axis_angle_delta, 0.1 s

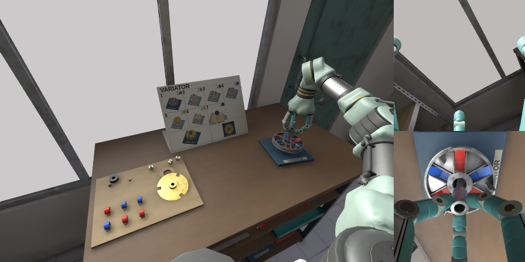R 412 -686 131, 0 -2 -100, -67 74 -2, 18, tips 0 -17 146, 15 9 146, -14 8 146. L 398 390 413, 98 -20 -7, -21 -98 -5, 142, tips 0 82 147, 71 -41 147, -71 -41 147. Base. Head -30 36. Camera 100 -45 546, 70 -40 -59, -50 -87 0

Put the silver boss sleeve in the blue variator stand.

right position: -0.1 0.0 -2.4; rotation: 0.71 -0.69 -0.17 0.1; gripper: 0.3; thumb: 0.0 1.1 -0.5; index: -1.4 -0.9 -0.8; middle: 1.2 -0.7 -0.6
left position: 0.0 0.0 0.0; rotation: -0.50 -0.86 0.09 0.1
base: 0.0 0.0 0.0
head: 0.1 0.0
